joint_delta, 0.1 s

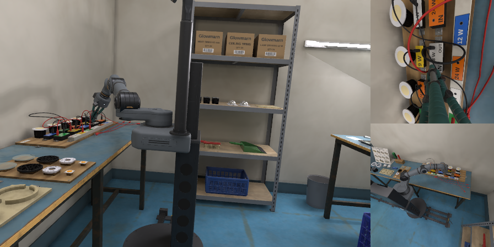R joints -15 77 69 30 5 68 -39, 601 -468 829, 49 -19 -85, -70 -67 -26, 10. Torso joints 630. Base. Camera -139 1271 1124, 5 -99 -16, -100 -6 6

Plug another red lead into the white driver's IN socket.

R516480491505484515508490 B500500500
